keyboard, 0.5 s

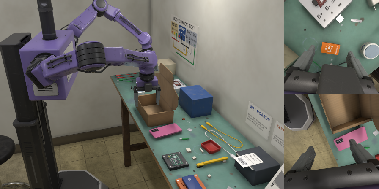R 16 629 1174, 0 100 0, 99 0 14, 91. L 56 681 1689, 21 97 -15, -59 0 -81, 86. Base. Camera 779, -1 45 89, 100 1 0

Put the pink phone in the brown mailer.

R> d39 f35 s33 e42
